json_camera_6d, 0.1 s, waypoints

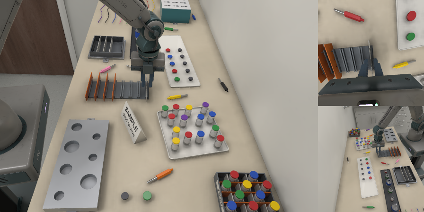R -44 -84 834, -7 68 73, 100 2 8, 16. Camera 587, 7 -69 -72
{"arm": {"position": [-0.044, -0.084, 0.834], "rotation": [-0.035, -0.732, 0.681, 0.997, 0.024, 0.078], "gripper": 0.016}}

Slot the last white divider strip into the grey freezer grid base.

{"arm": {"position": [-0.044, -0.078, 0.841], "rotation": [-0.043, -0.728, 0.684, 0.996, 0.022, 0.087], "gripper": 0.016}}
